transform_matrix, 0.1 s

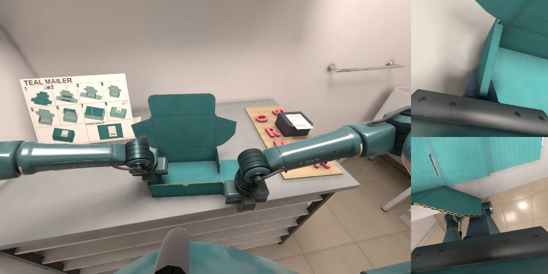R 322 -155 866, 1 0 -100, -9 -100 0, 0. L 493 113 862, 37 -3 -93, -8 -100 0, 9. Base. Head -9 41. Camera 110 -13 1361, 75 -11 -66, -15 -99 0
right matrix: 0.996 -0.091 0.007 0.322 -0.091 -0.996 -0.001 -0.155 0.007 0.000 -1.000 0.866; gripper: 0.000
left matrix: 0.926 -0.083 0.369 0.493 -0.077 -0.997 -0.031 0.113 0.370 0.000 -0.929 0.862; gripper: 0.009
base: 0.000 0.000 0.000
head: -0.151 0.720

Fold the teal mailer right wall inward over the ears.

right matrix: 0.996 -0.091 0.003 0.353 -0.091 -0.996 0.001 -0.151 0.003 -0.001 -1.000 0.864
left matrix: 0.917 -0.074 0.393 0.494 -0.067 -0.997 -0.031 0.116 0.394 0.002 -0.919 0.847; gripper: 0.008
